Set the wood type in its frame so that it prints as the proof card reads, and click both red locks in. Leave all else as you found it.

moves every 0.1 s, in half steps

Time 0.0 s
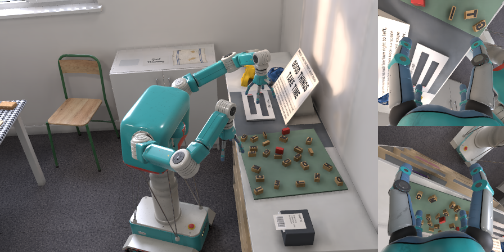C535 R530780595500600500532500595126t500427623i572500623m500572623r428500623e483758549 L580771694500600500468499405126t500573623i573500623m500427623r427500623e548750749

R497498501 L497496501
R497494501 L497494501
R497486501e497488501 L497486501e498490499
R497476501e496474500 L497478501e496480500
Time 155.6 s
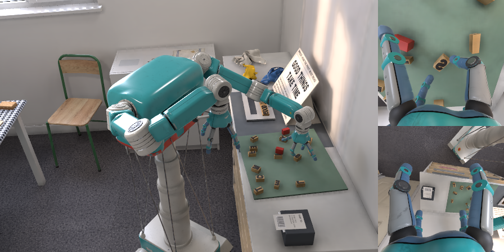C535 R520713526500600501559500581126t500427623i572500623m500572623r428500623e456685501 L617808617497600504578500563049t500531623i595500610m500469623r404500608e572752671

L501526498
L501524498t500496500i502500498m500504500
L498518499t500495500m500505500
L499510502t500495500m500505500
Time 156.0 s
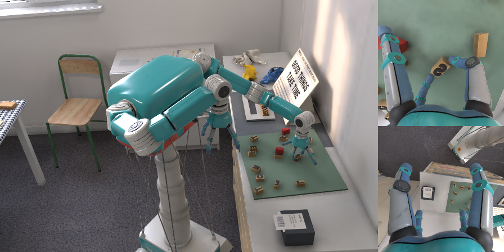C535 R520713526500600501559500581126t500427623i572500623m500572623r428500623e456685501 L617813617497600504578500563043t500528623i594500610m500471623r404500608e571753669

Lt500495500i502500498m500505500
Lt500495500m500505500
Lt500495500m500505500
L497494501t500499499m500502499
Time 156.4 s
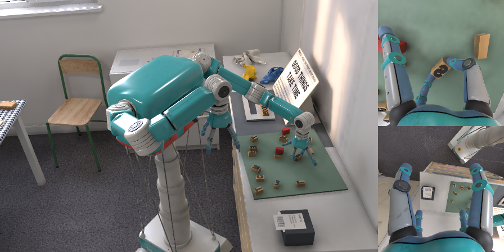C535 R520713526500600501559500581126t500427623i572500623m500572623r428500623e456685501 L617814617497600504578500563035t500523624i594500611m500475624r404500608e571754669

L497486501t500498498i501500499m500504498r502500502
L499476502i500500499r503500503
L500464500t500496499i499500500m500505499r504500503e503496503
L500458500m500504499r504500503
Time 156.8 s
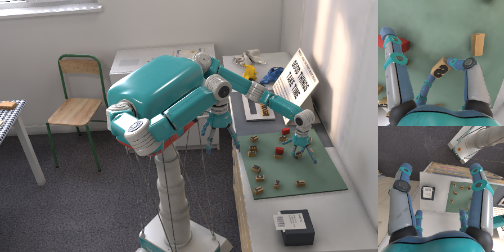C535 R520713526500600501559500581126t500427623i572500623m500572623r428500623e456685501 L617810617497600504578500563035t500524623i592500613m500475623r406500611e571753670

L497468501499500502500
L499478502m500505499r502500502
L497488501
hold
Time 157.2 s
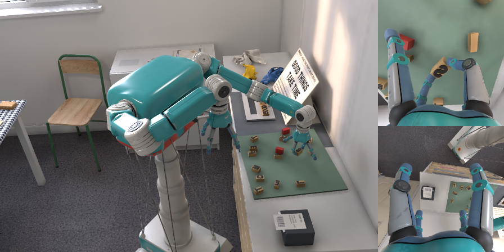C535 R520713526500600501559500581126t500427623i572500623m500572623r428500623e456685501 L617805617496600504578500563035t500523623i589500614m500475624r409500613e572752670

hold
Li503500497r499500499
L498494504
L498486514501498498500
L494476530499496497500r501500500
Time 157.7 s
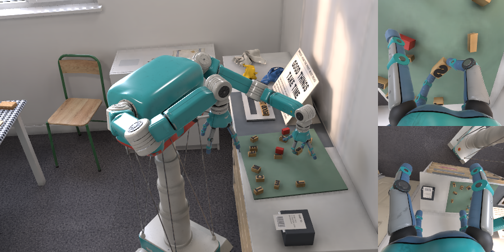C535 R520713526500600501559500581126t500427623i572500623m500572623r428500623e456685501 L617804618497600504577500563035t500523623i589500615m500475624r409500613e572752672

L489476558499494497500
L486484585501494498500
L483492608502494496500
L481496620500496496500
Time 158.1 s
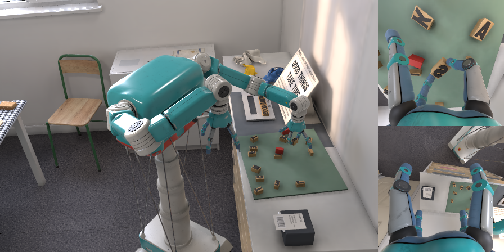C535 R520713526500600501559500581126t500427623i572500623m500572623r428500623e456685501 L614801635499600504574498567035t500523623i589500615m500475624r410500613e571754691

L479496623500500496500
L479496623502502496500e459494613
L480496626502504494500e455488609
L478498625502506496500
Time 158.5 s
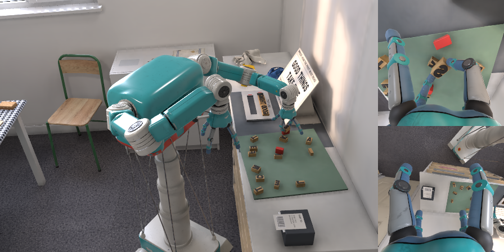C535 R520713526500600501559500581126t500427623i572500623m500572623r428500623e456685501 L610801663503600505575494566035t500523623i589500615m500475624r410500613e562752716

L478498625500508496500
L481496624500510496500
L478496625502514494500
L479496623502516494500
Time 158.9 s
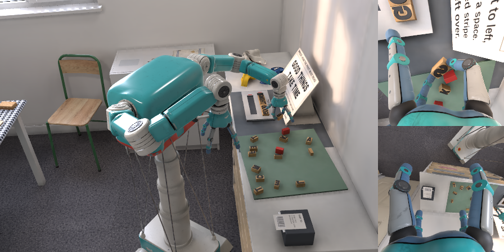C535 R520713526500600501559500581126t500427623i572500623m500572623r428500623e456685501 L605801690508600505580491559035t500523623i589500615m500475624r410500613e550743738

L478496625502518496500e432450569
L478498625500522496500
L478498625500524496500
L477498627502526494500
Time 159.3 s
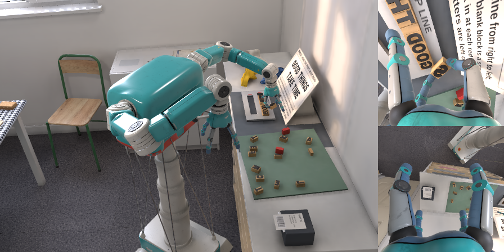C535 R520713526500600501559500581126t500427623i572500623m500572623r428500623e456685501 L601801717512599503588488546035t500523623i589500615m500475624r410500613e534732752

L477498627502530494500
L477498627500534496500
L477502627500540496500
L479510623500542496500e450512512
